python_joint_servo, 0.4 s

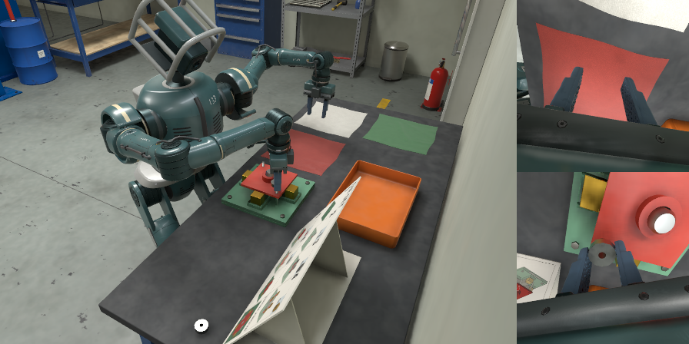R joints 101 1 -89 85 -79 93 -144, 404 82 106, 1 0 -100, -75 66 0, 31. L joints 84 126 -71 122 -75 99 -72, 182 506 112, 3 -7 -100, 94 34 0, 50. Torso joints 312. Base. Camera 1071 -571 819, -61 53 -58, 66 75 -1
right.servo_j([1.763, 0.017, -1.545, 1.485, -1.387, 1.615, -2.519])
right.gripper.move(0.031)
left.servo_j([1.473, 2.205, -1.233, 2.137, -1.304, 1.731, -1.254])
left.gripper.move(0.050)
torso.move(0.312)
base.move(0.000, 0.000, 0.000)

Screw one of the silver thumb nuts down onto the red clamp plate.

right.servo_j([1.768, 0.019, -1.556, 1.496, -1.389, 1.603, -2.510])
right.gripper.move(0.000)
left.servo_j([1.474, 2.205, -1.231, 2.137, -1.303, 1.733, -1.254])
